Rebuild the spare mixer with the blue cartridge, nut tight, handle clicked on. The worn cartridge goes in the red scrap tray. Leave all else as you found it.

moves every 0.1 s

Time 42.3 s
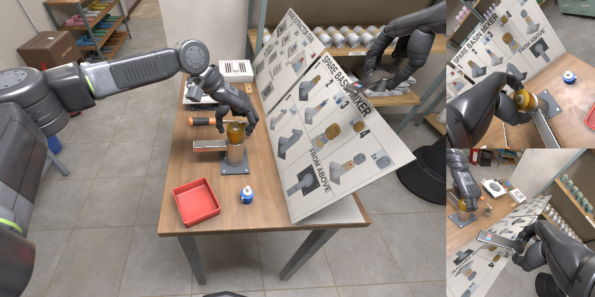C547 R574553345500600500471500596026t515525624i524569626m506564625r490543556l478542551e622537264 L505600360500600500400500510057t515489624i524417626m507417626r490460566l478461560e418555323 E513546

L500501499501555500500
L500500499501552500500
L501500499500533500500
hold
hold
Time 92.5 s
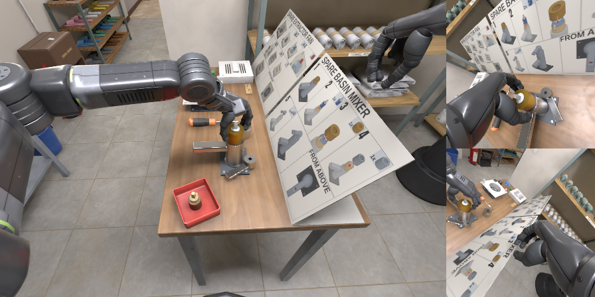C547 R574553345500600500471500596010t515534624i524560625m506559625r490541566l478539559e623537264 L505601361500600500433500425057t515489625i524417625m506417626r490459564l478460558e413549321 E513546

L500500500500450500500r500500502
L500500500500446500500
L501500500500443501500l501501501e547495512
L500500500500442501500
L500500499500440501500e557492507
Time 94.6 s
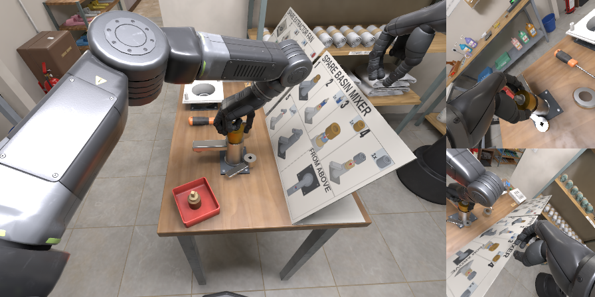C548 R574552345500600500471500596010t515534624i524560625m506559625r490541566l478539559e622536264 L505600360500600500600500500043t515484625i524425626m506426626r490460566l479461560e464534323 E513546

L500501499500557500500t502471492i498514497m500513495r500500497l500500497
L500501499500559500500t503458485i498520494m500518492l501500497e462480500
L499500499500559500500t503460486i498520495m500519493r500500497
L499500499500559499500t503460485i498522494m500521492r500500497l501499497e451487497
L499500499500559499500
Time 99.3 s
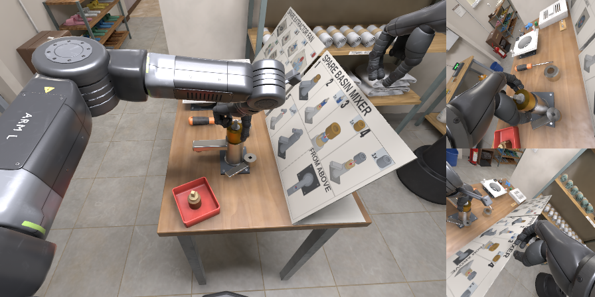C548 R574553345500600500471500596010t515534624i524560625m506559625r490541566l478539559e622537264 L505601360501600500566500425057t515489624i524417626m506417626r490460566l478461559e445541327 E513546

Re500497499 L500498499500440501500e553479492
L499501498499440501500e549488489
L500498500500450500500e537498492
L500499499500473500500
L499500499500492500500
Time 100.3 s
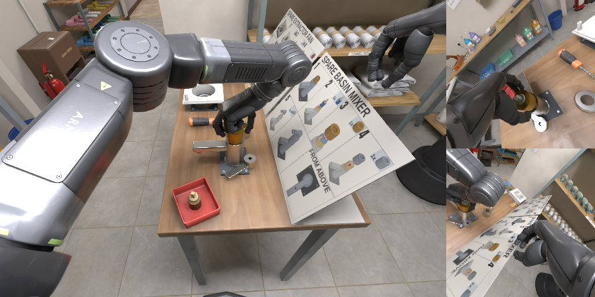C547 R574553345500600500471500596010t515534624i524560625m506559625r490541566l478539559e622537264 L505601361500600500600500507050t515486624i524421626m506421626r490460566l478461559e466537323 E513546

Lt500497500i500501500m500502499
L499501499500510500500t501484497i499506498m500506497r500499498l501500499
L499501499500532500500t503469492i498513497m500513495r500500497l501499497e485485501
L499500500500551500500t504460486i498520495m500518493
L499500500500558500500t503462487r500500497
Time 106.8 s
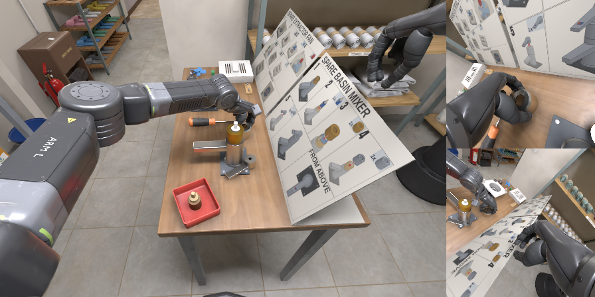C547 R574553345500600500471500596010t515534624i524560625m506559625r490541566l478539559e622537264 L515628392500600500438500421050t515488625i524424626m506424626r490460566l479461560e439561327 E513546

Lt501482497i499509498m500509497r500500497l501500497
Lt501478497i499510499m500510497l501500497
Lt501477496i499512498m500512497r500500497l501499497
L499498499i499513498m500513497r500500497l501499497
L499489499
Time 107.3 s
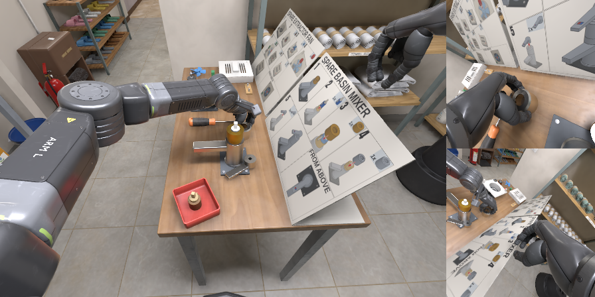C547 R574553345500600500471500596010t515534624i524560625m506559625r490541566l478539559e622537264 L515627392500600500438500421048t515487624i524425625m506425625r490460561l479460556e439560327 E513546

L500477499500499500500r500500497l500500498e497484501
L500463498500498500500e496475501
L498453497500496500500i498511498r500499497l500500498
L498447495500494500500
L497447491500493500500
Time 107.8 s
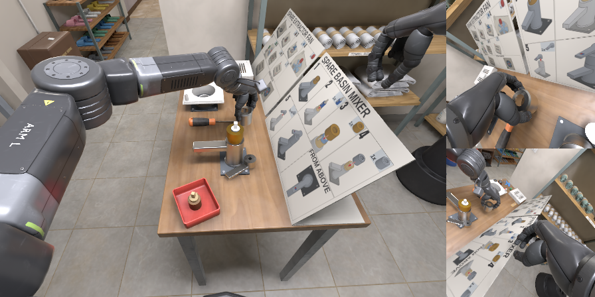C547 R574553345500600500471500596010t515534624i524560625m506559625r490541566l478539559e622537264 L514607391500600500443500418048t515488624i524425625m506425625r491459558l479460553e436548327 E513546

L496447485500491500500t502477496i499511498r499499499l500499499e489466495
L493449478500489500500
L490458468500489500500
L487469459500490500500r500499499l500499499
L485485454499493501500
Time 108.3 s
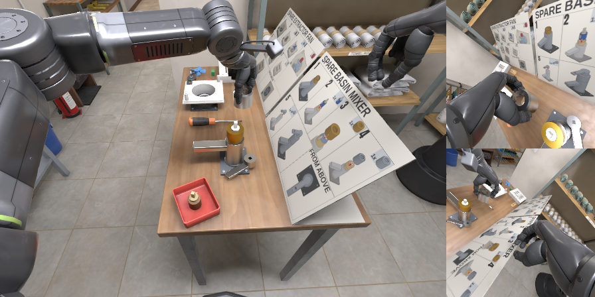C547 R574553345500600500471500596010t515534624i524560625m506559625r490541566l478539559e622536264 L511583380501600501458501409048t516488624i524425625m506425625r490459557l478459552e427532323 E513546

L486498454499495501500e478488491
L489505463499497500500e484492493
L492506475
L496505487
hold
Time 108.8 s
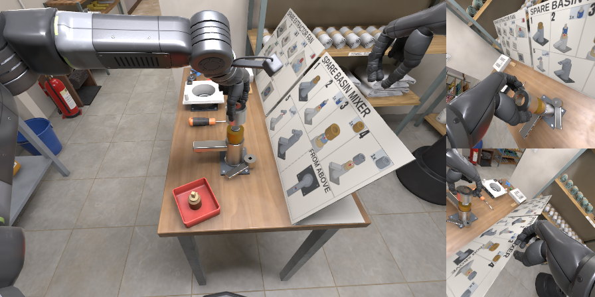C547 R574553345500600500471500596010t515534624i524560625m506559625r490541566l478539559e622537264 L505583361500600501464501407048t516488624i524425625m506425625r490458556l478458551e419529320 E513546

L500501499
hold
hold
hold
L500510500
L500520502
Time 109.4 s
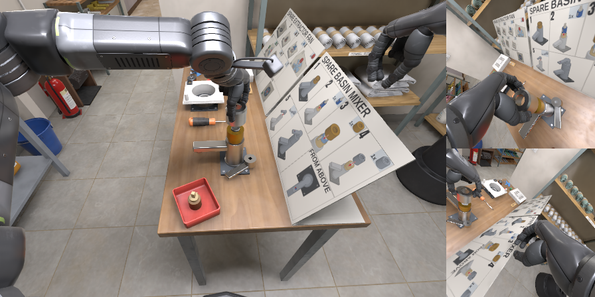C547 R574553345500600500471500596010t515534624i524560625m506559625r490541566l478539559e622537264 L506584361500600500464500407048t516488624i524425625m506425625r490458556l478458551e419530320 E513546

L500525502
L500525500500499500500
L499526499
L499525499
L499521499e501508502
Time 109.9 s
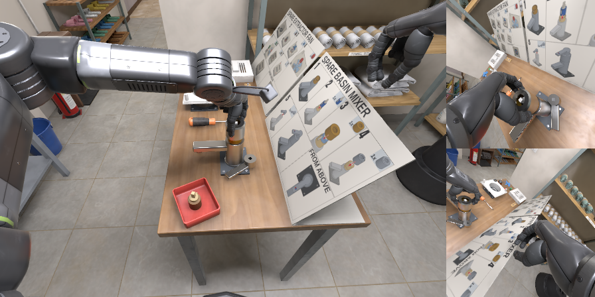C547 R574553345500600500471500596010t515534624i524560625m506559625r490541566l478539559e622537264 L506598362500600500465500406048t516488624i524425625m506425625r490458556l478458551e420537322 E513546

L500515499e500504501
L500508499
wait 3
Lt500488499i499506499m500506499
Lt500499500i500500501m500501500
Lt500501500i500499500m500499500
Lt500501500i500498500m500498500
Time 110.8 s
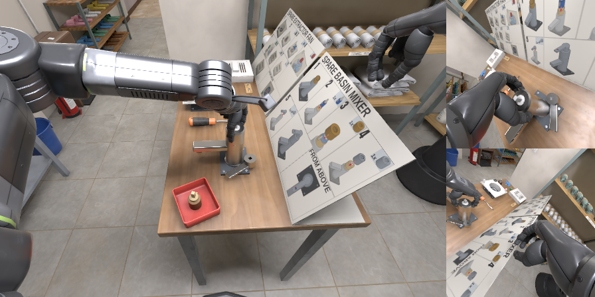C547 R574553345500600500471500596010t515534624i524560625m506559625r490541566l478539559e622537264 L506601362500600500465500406051t516490624i524424626m506424626r490458556l478458551e420538322 E513546

Lt500502500i500498499m500498500
Lt500502500i500497500m500497500
Lt500507500i500490500m500489500r500500503l501502502
Lt500509500i500487500m500487500r500501504l501503503
Lt499505500r500503505l501502506
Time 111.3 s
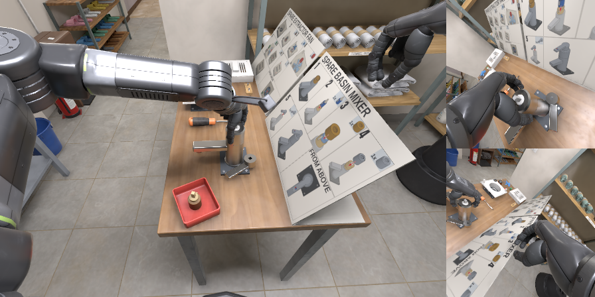C547 R574553345500600500471500596010t515534624i524560625m506559625r490541566l478539559e622537264 L506602361500600500465500406063t516494624i524417626m506417626r490458557l479459552e420538322 E513546

Lr500501506l500500504
Ll500500503
Lt500499500r500499503l500500502
Lr500500502
Lr500500502l500500502
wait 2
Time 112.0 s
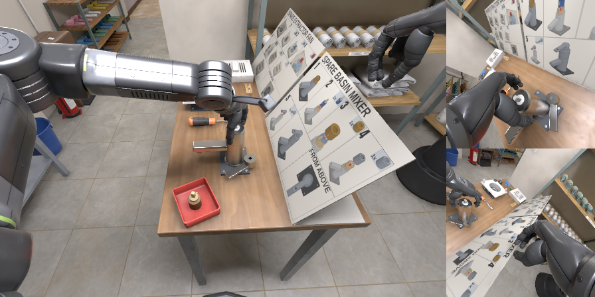C547 R574553345500600500471500596010t515534624i524560625m506559625r490541566l478539559e622537264 L506602361500600500465500406073t515497624i524409625m507409626r490460566l478461559e420538322 E513546

L499494499
L499484499
L499474498500503500500
L499466496500509502500
L497467489501518503500e489484492
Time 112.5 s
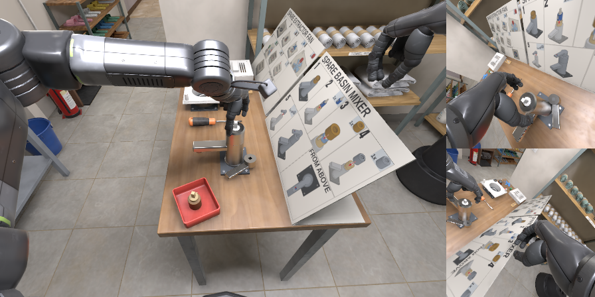C547 R574553345500600500471500596010t515534624i524560625m506559625r490541566l478539559e622537264 L505593361500600500461500408073t515497624i524409625m506409626r490459566l478461559e419534321 E513546

L494475477501528505500e481486489
L492487470502536506500
L492500469504542507500
L492512473505546506500
L494518479505546505500
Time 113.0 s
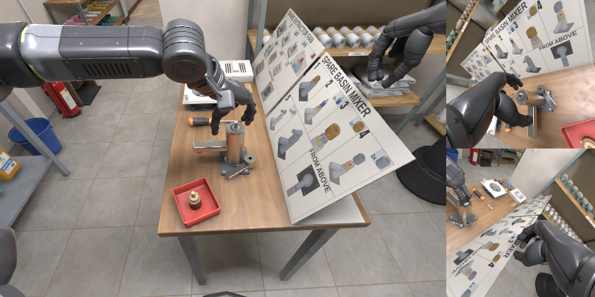C547 R574553345500600500471500596010t515534624i524560625m506559625r490541566l478539559e622537264 L502586347491599510411496455073t515497624i524409625m506409626r490459566l478461559e408533316 E513546

L495522483506546505500e490518499
L495524486507546504500e493518500
L495526489508546502500e494524501
L496528491508546500500e499528503
L496533492508545499500e501529503
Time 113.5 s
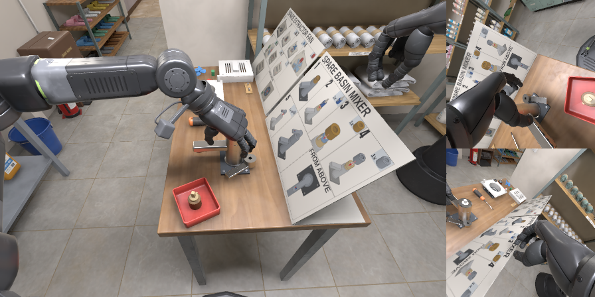C547 R574553345500600500471500596010t515534624i524560625m506559625r490541566l478539559e622537264 L500599341502596529408491538073t515497624i524409625m506409626r490459566l478461559e404545316 E513546

L496538494507543498500e505528504
L496540496506536498500e507526504
L498534498504525498500
L499523499502514498500
L499511499501506499500
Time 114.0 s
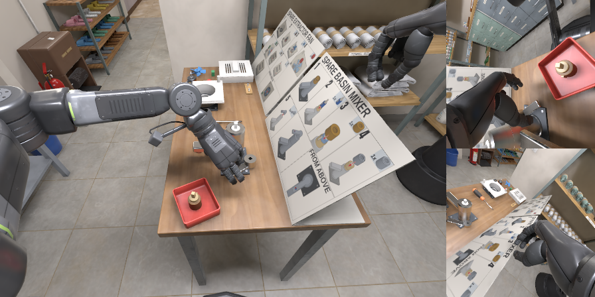C547 R574553345500600500471500596010t515534624i524560625m506559625r490541566l478539559e622537264 L499616339523593530442488580073t515497624i524409625m506409626r490459566l478461559e407558318 E513546

hold
hold
L501505500t500497500i500503500m500503500
L501510502500500499500t500491500i500509500m500508500
L502513503500501499500t500488500i500513500m500512500
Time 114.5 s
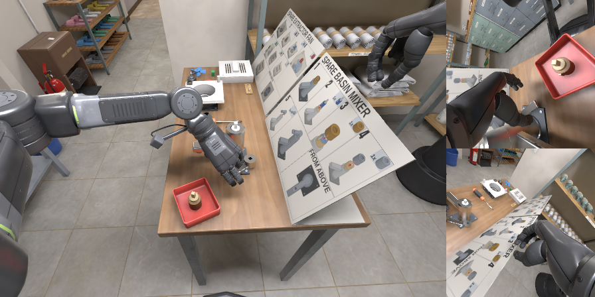C547 R574553345500600500471500596010t515534624i524560625m506559625r490541566l478539559e622537264 L500619340524592530443488581067t515494624i524413625m506412626r490459566l478461559e407560318 E513546

L503514504t500488500i500512500m500512500
L504515505t500490500i500505500m500507500
L503515505t500497500i500505500m500506500
L502514505t500498500i500504500
L502513505t500501500i500501500m500501500e505503502
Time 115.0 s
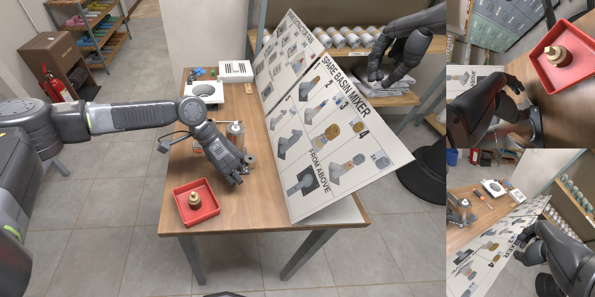C547 R574553345500600500471500596010t515534624i524560625m506559625r490541566l478539559e622537264 L501627343524592530443488582042t515482624i524425625m506426626r490459566l478461559e410564319 E513546

L502511504t500494499i499503500m500504499r500500499l501500499
L501508504t500499500i500501500m500501500r500501500l501500500
L501506502t500495499i500503499m500503499
L500504501t500501500i500499500m500499500r500500501l500500501
Li500499500
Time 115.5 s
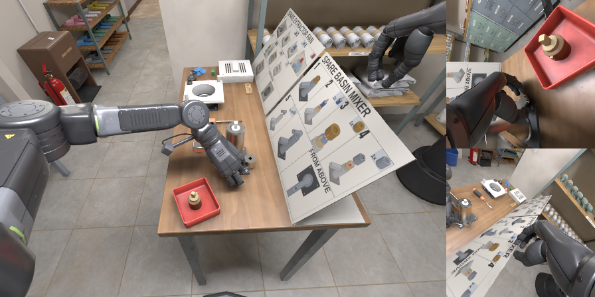C547 R574553345500600500471500596010t515534624i524560625m506559625r490541566l478539559e622537264 L502631345524592530443488582035t515478624i524428625m506428625r490460566l479461559e412565319 E513546

L500501500
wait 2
Lt500498500i500502500m500503500
Lt500493500i500507500m500508500
Lt500489500i500511500m500512500
Lt500490500i500511500m500512500
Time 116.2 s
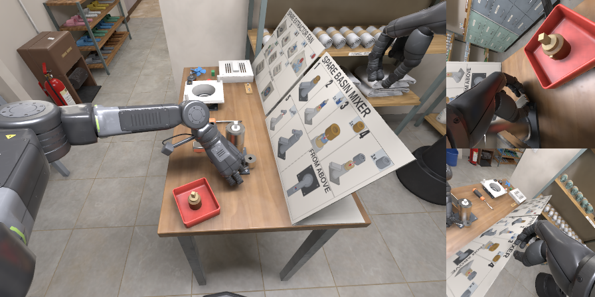C547 R574553345500600500471500596010t515534624i524560625m506559625r490541566l478539559e622537264 L502631345524592530443488582026t515474624i524433625m506434625r490460567l479461560e412565320 E513546

Lt500491500i500505500m500505500
Lt500495498i499502499m500503498r500500499
Lt502479493i498508497m499509495r500500497l500500498
Lt504466484i497516493m499516491
Lt505463483i498519493m499518491r500500497l501500497
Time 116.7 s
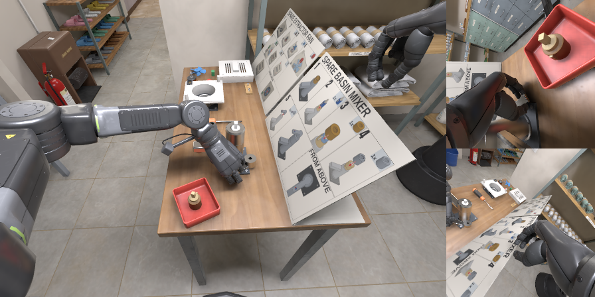C547 R574553345500600500471500596010t515534624i524560625m506559625r490541566l478539559e622537264 L502631345524592530443488582018t515470623i523436625m507438625r490460564l479461558e412565320 E513546

Lt505463483i498520493m499520491r500500497
Lm498519491r500500497l501499497
Lr500500497
Lt507468484r500500497l500500498
Lt508469485i497514494m499516492r500500497l500500498
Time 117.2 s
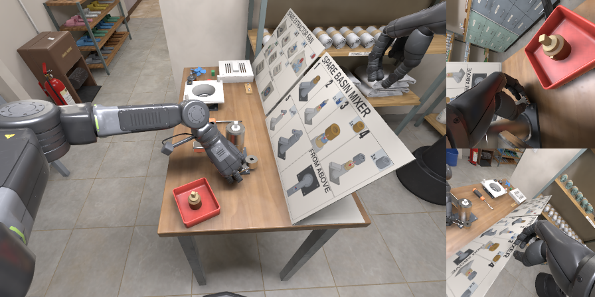C547 R574553345500600500471500596010t515534624i524560625m506559625r490541566l478539559e622537264 L502630345524592530443488582010t511466623i524441624m505441624r490460560l479460555e412565320 E513546

Lt508471487i497513495m500515493l500500498
Lt507472487i498512495m501514493r500499498l500499498
Lt507473488l500499498
L500500499t507474489i498511496m500513494r499499498
L500497498t506475489r499499499l500499499
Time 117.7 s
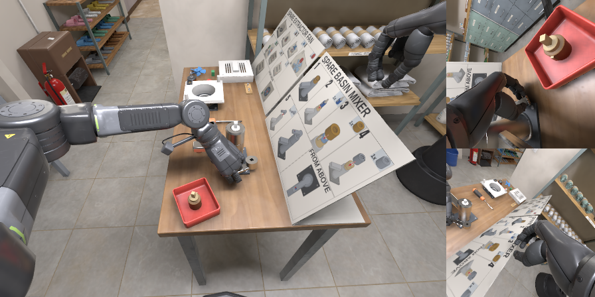C547 R574553345500600500471500596010t515534624i524560625m506559625r490541566l478539559e622537264 L502630345524592530443488582010t512466623i523442624m507441624r490459557l479459551e412565320 E513546

L502492496t506476490i498510496m498512494
L504486494i499510496r500498499
L506480490t506477490
L507477487
L508476487e501486502
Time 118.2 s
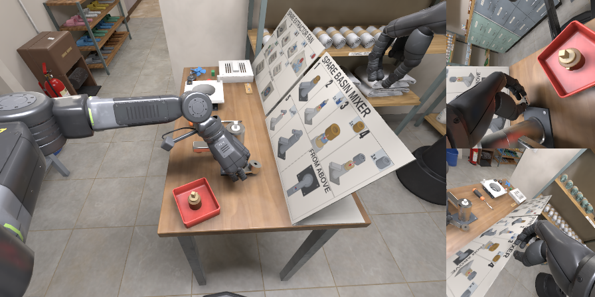C547 R574553345500600500471500596010t515534624i524560625m506559625r490541566l478539559e622537264 L505621340524592530443488582010t512466623i524442624m506441624r490457556l478458551e412561320 E513546

L508478488e502486502
L505487492t505478491i498509497m499510495
hold
hold
hold
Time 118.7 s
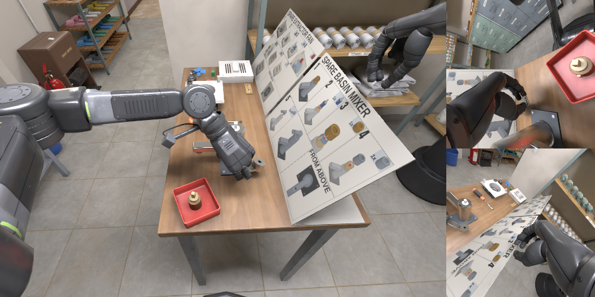C547 R574553345500600500471500596010t515534624i524560625m506559625r490541566l478539559e622537264 L507616338524592530443488582010t512466623i523441624m506441624r490457556l478458551e413558320 E513546

L498500499501502498500
L496502498501505496500
L493505497502508493500
L491509497503511491500
L490513497503514489500
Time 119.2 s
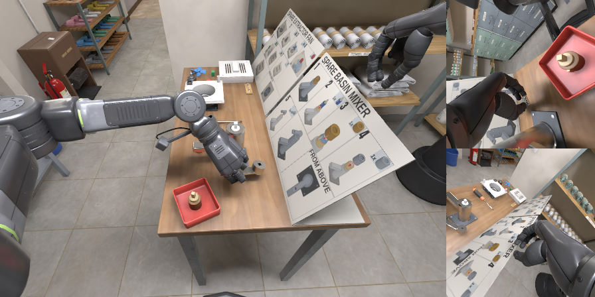C547 R574553345500600500471500596010t515534624i524560625m506559625r490541566l478539559e622537264 L505618337539588529455491589010t512466623i523441624m506441624r490457556l478458551e408562318 E513546

L489516497503515489500
L489517497503514490500
L490517497503513491500
L493516497502510493500
L495515499502507495500
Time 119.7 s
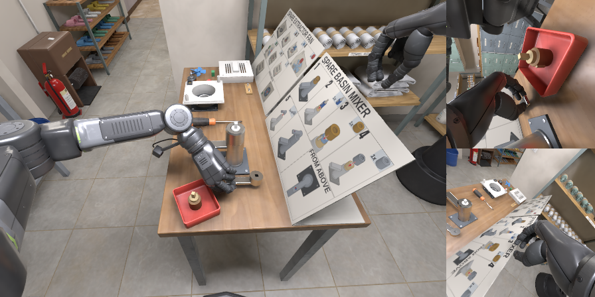C547 R574553345500600500471500596010t515534624i524560625m506559625r490541566l478539559e622537264 L501627335558579521475493596010t512466623i523441624m506441624r490457556l478458551e404571314 E513546

L498512499501504497500e500504499
L499509499
L500506499
L500505499
L500503500
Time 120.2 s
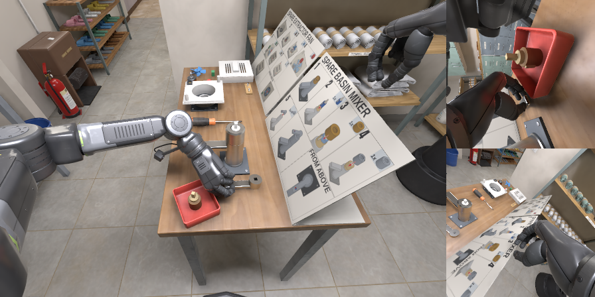C547 R574553345500600500471500596010t515534624i524560625m506559625r490541566l478539559e622537264 L500631335560577520477493597010t512466623i523441624m506441624r490457556l478458551e404573313 E513546

hold
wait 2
Lt505482493i499506497m500507496r500500501
Lt503501500i500491501m500491501r500502503l501501503
Lt502524502i502476502m500475502r500501505l501502507
Lt502531502i502471501m500469502r500502505l500502505
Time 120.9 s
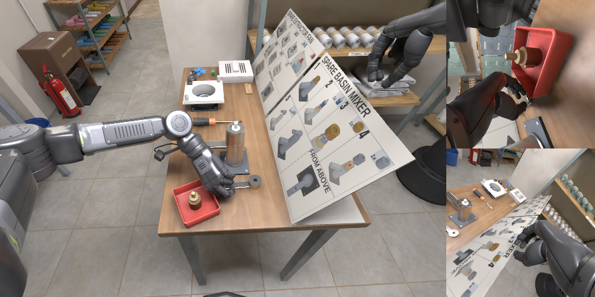C547 R574553345500600500471500596010t515534624i524560625m506559625r490541566l478539559e622537264 L500631335560577520477493597021t515469623i523432626m506433625r490459559l479460554e404573313 E513546

Lt500529501i500477499r500501504
Li499485498r500500502l500500502
Li499491499r500500502
Li500498500r500500502
L500501499i500502501r500500502l500500501
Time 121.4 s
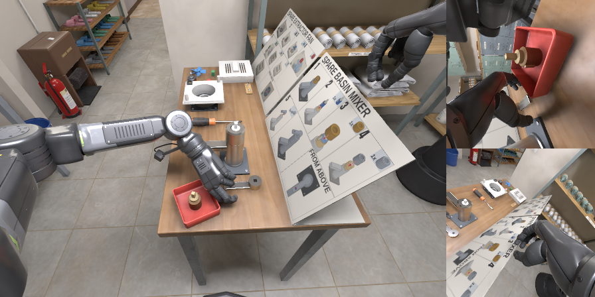C547 R574553345500600500471500596010t515534624i524560625m506559625r490541566l478539559e622537264 L500631335560577520477493597074t515497624i523406625m506410626r490459563l479460558e404573313 E513546

Lr500500502
hold
Ll501501501
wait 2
L500494500i501501500
L500481500
L502471499499493503500
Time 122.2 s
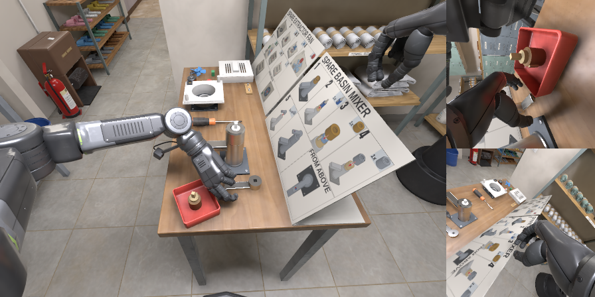C547 R574553345500600500471500596010t515534624i524560625m506559625r490541566l478539559e622537264 L500627335560577520477493597073t515498624i524409625m506410626r490459566l479461560e404572313 E513546

L506468498496481508500
L511472499493471512500i499500500e501467507
L515481500490464514500e507464510
L518488500487460514500e516470512
L519494501484458512500e520474512
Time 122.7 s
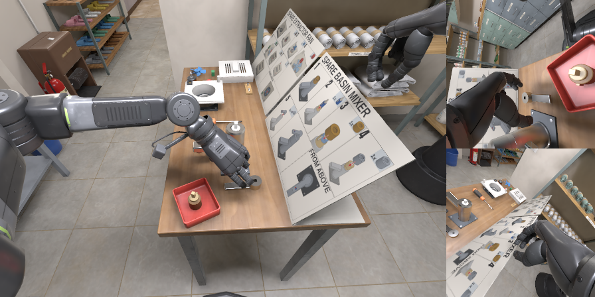C547 R574553345500600500471500596010t515534624i524560625m506559625r490541566l478539559e622537264 L506615336526591532431495572073t515498624i523409625m506409626r490459566l479461560e406557317 E513546

L520496503483457509500e524475512
L522499504480455507500e525481511
L523502505479455504500e524485509
L524504505483463501500e525488508
L522505504488473499500e520494506
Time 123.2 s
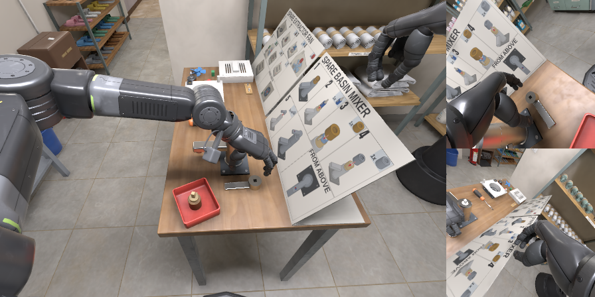C547 R574553345500600500471500596010t515534624i524560625m506559625r490541566l478539559e622537264 L517615338499600506400499503073t515498624i523409625m506409626r490459566l479461560e419547323 E513546

L514504502493485499500
hold
hold
hold
hold
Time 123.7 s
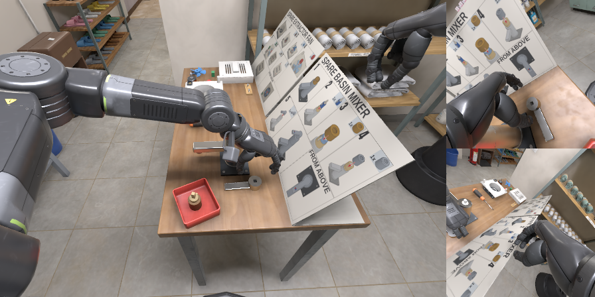C547 R574554345500600500471500596010t515534624i524560625m506559625r490541566l478539559e622537264 L520616338500600500401500490073t515498624i523409625m506409626r490459566l479461560e423547324 E513546

Rt500498500i500502500m500502500 L499510499t500496501i500502500m500502500
Rt500492500i500507500m500508500 L499520499500499500500t500491501i500507500m500508500
Rt500487500i500513500m500513500 L499525499t500487500i500512500m500512500
Rt500483500i500516500m500517500 L500525499i500511500m500512500
Rt500482500i500518500m500518500 L500522498t500491500i500512500m500512500
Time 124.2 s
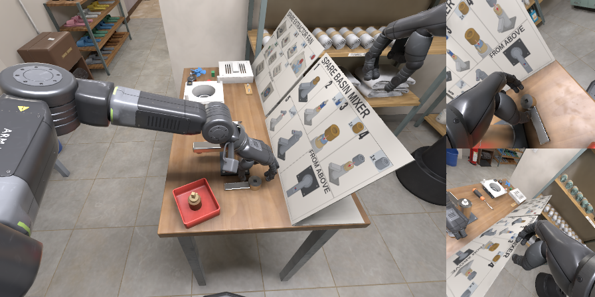C547 R574554345500600500471500596034t515523625i524572626m506572625r490541566l478539559e622537264 L520626338500600500401500489051t515486625i523420626m506420626r490459566l479461560e424552325 E513546

Rt500482500i500518500m500518500 L499517498t500491500i500512500m500513500
Rt500484500i500516500m500516500 L499510499t500491500i500512500m500513500
Rt500489500m500510500 Lt500490500i500513500m500510500
Lt500500499i500503500m500502499
Lt501484496i499506498m500507496r500500499l500499499
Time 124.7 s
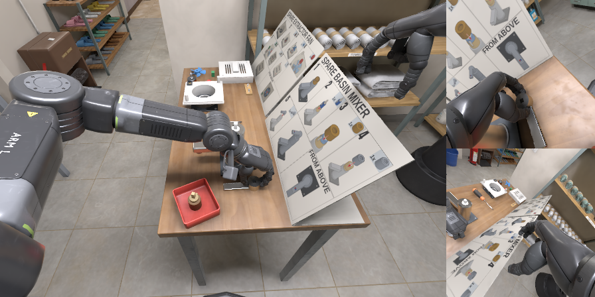C547 R574553345500600500471500596077t515501625i524593626m507593625r490541566l478539559e622537264 L520630338500600500401500489032t515480625i524433626m506433627r490459566l479461560e424555325 E513546

Lt503469489i498512495m500513493r500500497l500500497
Lt505459484i498518493m499518491
Lr500500497l501500497
Lt504461484i497520493m499521491r500500497l501499497
hold
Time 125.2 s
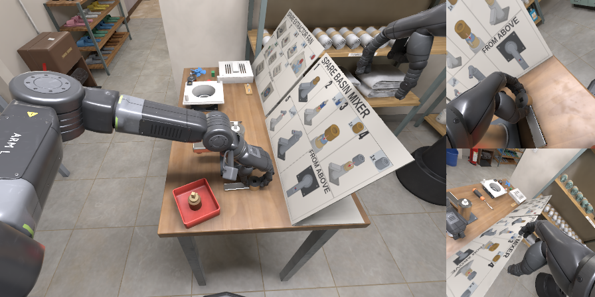C547 R574554345500600500471500596078t515500625i524593626m507593625r490541566l478539559e622537264 L520631338500600500401500489029t515477624i524433625m505433625r490460562l479461556e424555325 E513546

Lr500500497l500500498
Lr500500497l500500498
L500498499
L500489499e498490500
L499476500499500500500r499499498l500499498e498485500
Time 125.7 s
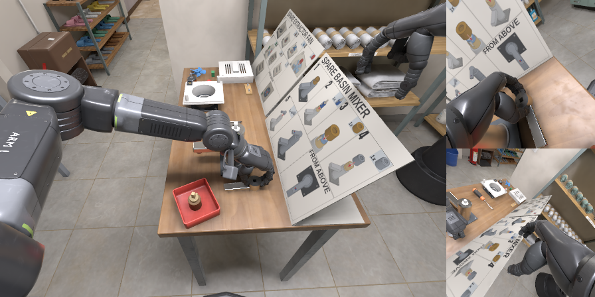C547 R574553345500600500471500596078t515500625i524593626m507593625r490541566l478539559e622537264 L520629338500600500401500489029t515477624i524433625m505433625r491460558l479460553e424553325 E513546

L499462501494499498500e493486498
L499452502487497496500
L497446504478496493500
L497446505469495491500r500498499l500499499
L497448506462493487500
